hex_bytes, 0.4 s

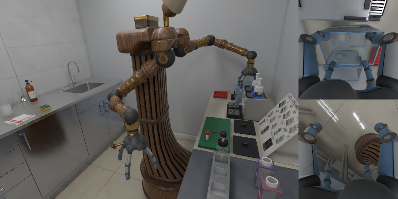R -124 637 723, 0 100 0, 37 0 93, 195, tips 0 -110 179, 109 0 179, 0 109 179, -109 0 179. L 904 520 1516, 0 100 0, -93 0 -36, 138, tips 0 80 179, 80 -4 179, 6 -77 179, -77 11 179. Base. Camera 695, -3 36 93, 100 9 0

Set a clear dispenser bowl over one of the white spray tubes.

8008008008008008000008008008008008008008008008008008008007F580042B80080080000180082A7E68378277E77E07BB7DB7AB7BD7D7800800800
